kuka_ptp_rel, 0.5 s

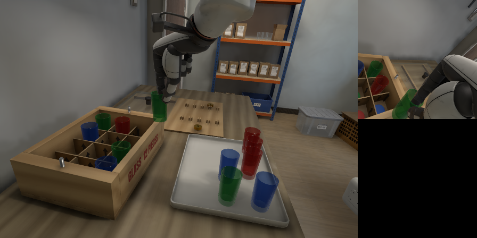R joints 12 11 107 -71 50 75, 640 -256 195, 9 -17 -98, 44 -87 19, 0, tips 21 56 176, 23 74 178, 9 64 90, -15 60 80, -31 60 72. Torso joints 475. Base. Camera 626 284 376, -5 -91 -42, -100 3 6

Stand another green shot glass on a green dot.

PTP_REL {A1 -3.43, A2 12.22, A3 -15.58, A4 1.52, A5 -1.83, A6 -5.04}
